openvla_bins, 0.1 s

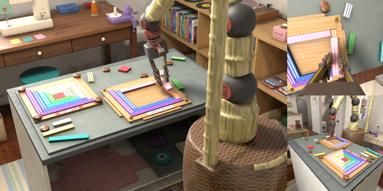R 85 -73 1795, 21 84 49, 92 -34 20, 24. Base. Camera 920, -3 -87 -50

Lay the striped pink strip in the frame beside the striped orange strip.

126 131 129 128 121 122 35 128 128 128
